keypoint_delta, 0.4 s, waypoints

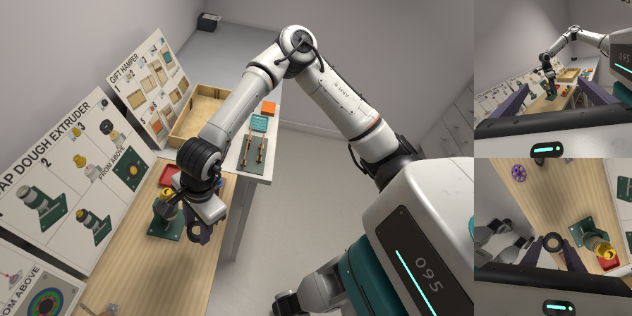R -27 596 306, 0 100 0, -67 0 74, 50. L 153 373 1, -40 7 91, 91 10 39, 128. Base. Camera 721, 9 73 68, 99 -12 0

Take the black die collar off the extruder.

R506556494478499495523500502 L500500500 B500500500
